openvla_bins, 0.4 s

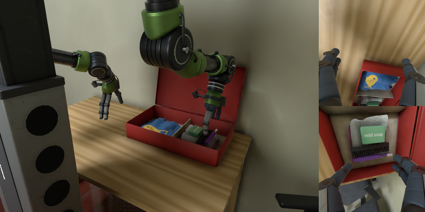R 204 70 889, 5 82 57, 50 -52 70, 95, tips 0 -56 145, 12 56 147, -12 55 146. L -210 12 1010, 2 90 44, 32 -42 85, 126, tips 0 80 143, 12 -79 143, -12 -80 143. Base. Camera 527, 2 -92 -39

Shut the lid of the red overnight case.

122 115 128 144 136 115 185 128 126 128 128 128 128 128 128 128 128 128 128 128 128 128 254 128 128 128 128 128 128 128 128 128 128 128 128
